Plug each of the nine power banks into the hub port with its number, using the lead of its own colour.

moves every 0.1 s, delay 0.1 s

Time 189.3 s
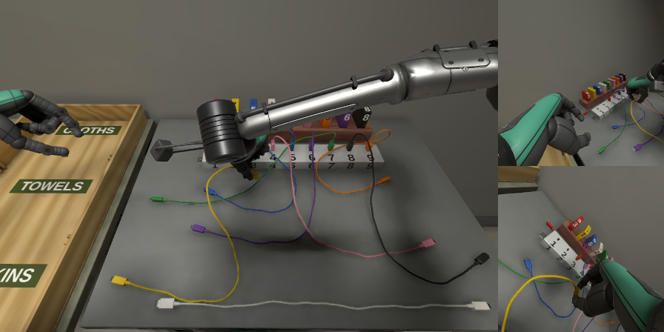C549 R500595332524597499502500600005t515533625i516561626m507545563r490543556l478542550e570521299 L424569327558582503465527410013t515473624i515434625m506456574r490460566l479461560e371526223 E500544

hold
hold
hold
R494499504500500503500
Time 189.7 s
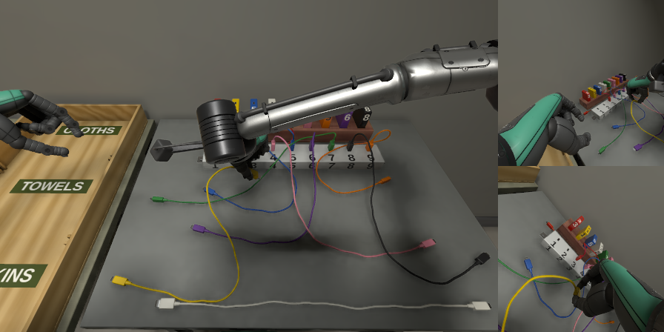C549 R500595332524597499502500600005t515533625i516561626m507545563r490543556l478542550e569521299 L424569327558582503465527410013t515473624i515434625m506456574r490460566l479461560e371526223 E500544

R488499509500500507500
R481499515500500512500
R476499520500500516500
R473499523500500518500t501512496
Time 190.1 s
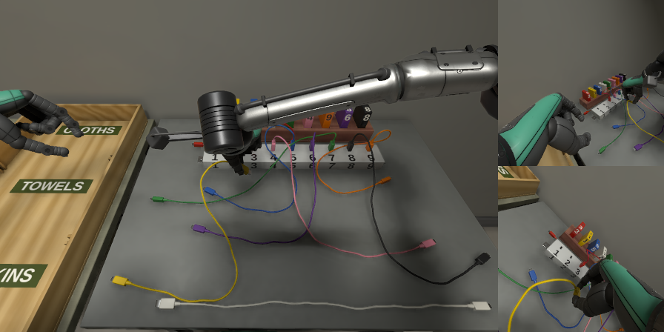C549 R492594337509600499502500600005t515533625i516561626m507545563r490543556l478542550e570524300 L424569327558582503465527410013t515473624i515434625m506456574r490460566l479461560e371526223 E500544

R472500525500500518500t502514495i502486495
R472504529501500518500t502516495i502484495e494513502
R474509534501500517500t502517494i503482493
R479516538501500514500t502519493i503480493
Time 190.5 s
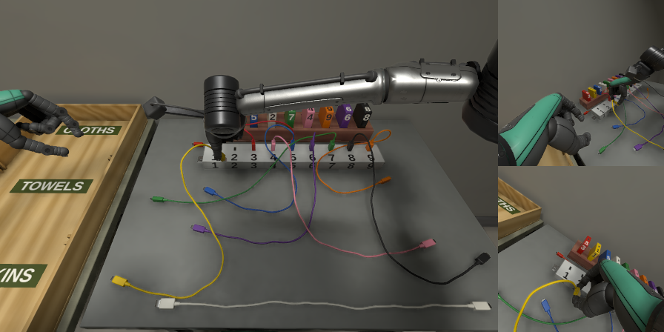C549 R480596349485599500502501600004t515533624i515561626m507545563r490543556l478542550e568530300 L424569327558582503465527410013t515473624i515434625m506456574r490460566l479461560e371526223 E500544

R485520540501500510500t503521493i504479492
R490522540501500507500t503521492
R494521537501500506500e482516501
R497515528i502478491
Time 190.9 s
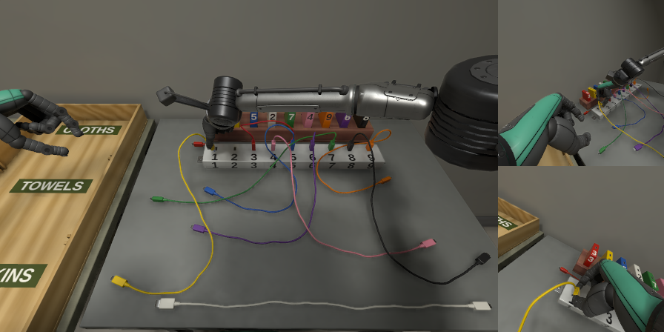C549 R476603364475597500502500600004t515534624i518561626m507545563r490543556l478542550e563537301 L424569327558582503465527410013t515473624i515434625m506456574r490460566l479461560e371526223 E500544

R499509519
R500504510
R500502504500500501500t502514496i502484495
R500500501t502509498i502490497
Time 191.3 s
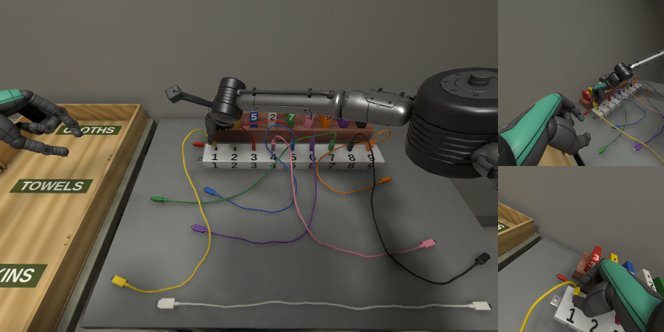C549 R475607371473596500501500600004t515534624i515561626m507545563r490543556l478542550e558540301 L424569327558582503465527410013t515473624i515434625m506456574r490460566l479461560e371526223 E500544

Rt502510497
hold
hold
R500501500501501500500
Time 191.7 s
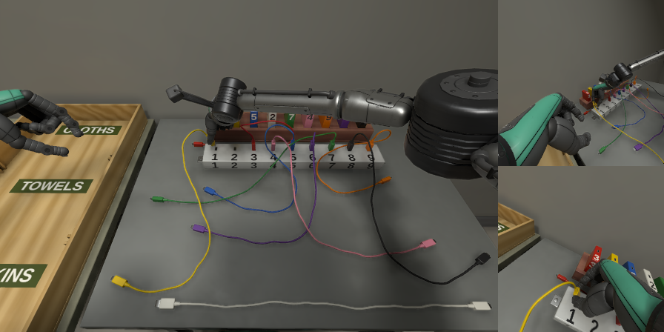C549 R475607371472596500501500600005t516533624i516561626m507545563r490543556l478542550e558541301 L424569327558582503465527410013t515473624i515434625m506456574r490460566l479461560e371526223 E500544

R500503500502501500500
R500505499502501500500
R500505499502500500500
R500505499
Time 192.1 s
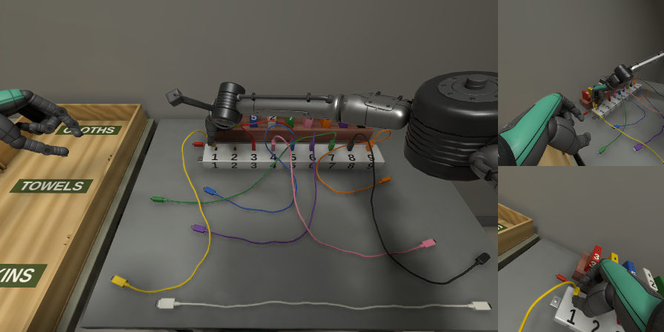C549 R475608371472596503503498600005t516533624i516561626m507545563r490543556l478542550e558541301 L424569327558582503465527410013t515473624i515434625m506456574r490460566l479461560e371526223 E500544

R500505500501500500500
R501504500
R502502500
R504501500
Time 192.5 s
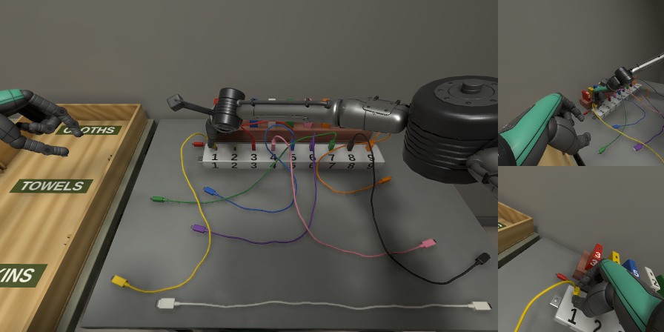C549 R475610371472596504502497600005t516533624i516561626m507545563r490543556l478542550e558542301 L424569327558582503465527410013t515473624i515434625m506456574r490460566l479461560e371526223 E500544

R505500500i501488497
R506500500500501500500t500513496i501486496
R507500500t501515496i502484495
R507501499t501517495i503483494
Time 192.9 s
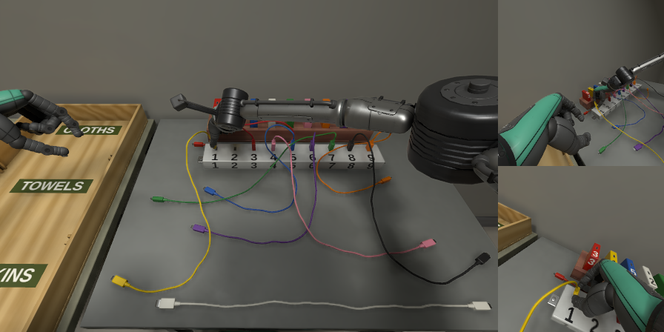C549 R477610371472596504503496600004t516533624i515561626m507545563r490543556l478542550e560542300 L424569327558582503465527410013t515473624i515434625m506456574r490460566l479461560e371526223 E500544

R506501499t501518494i503481493
R504502500499501499500t501520493i503479492
R501503500
R500503500
